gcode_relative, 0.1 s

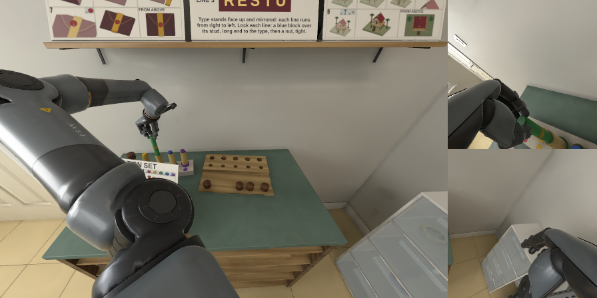R 543 -205 431, 0 0 -100, 100 0 0, 96, tips 17 -13 122, 29 106 123, 6 107 125, -18 107 121. L 211 770 246, -3 4 -100, 40 -92 -5, 12, tips 17 -34 123, 25 -62 124, 6 -64 124, -14 -43 56. Base. Head 52 37. Camera 104 68 635, 49 63 -60, 79 -62 0

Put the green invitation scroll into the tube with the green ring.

T2 G91 G1 X0.0 Y0.0 Z-5.9 A0.0 B0.0 C0.0 S0.0
